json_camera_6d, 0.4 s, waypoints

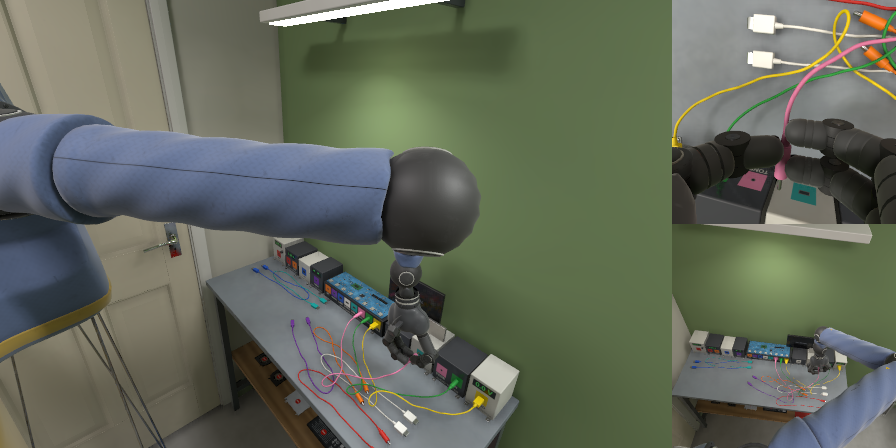R 200 367 893, 11 95 30, -71 -13 69, 0, tips 0 -12 157, 15 10 160, -15 12 159. Base. Camera 814, 1 -91 -41
{"arm": {"position": [0.200, 0.367, 0.893], "rotation": [-0.697, 0.288, -0.657, -0.709, -0.132, 0.693], "gripper": 0.000, "thumb": [0.000, -0.012, 0.157], "index": [0.015, 0.010, 0.160], "middle": [-0.015, 0.012, 0.159]}, "base": [0.000, 0.000, 0.000]}

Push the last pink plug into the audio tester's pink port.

{"arm": {"position": [0.242, 0.412, 0.892], "rotation": [-0.719, 0.281, -0.636, -0.684, -0.123, 0.719], "gripper": 0.000, "thumb": [0.000, 0.006, 0.145], "index": [0.015, -0.006, 0.150], "middle": [-0.015, -0.004, 0.150]}, "base": [0.000, 0.000, 0.000]}
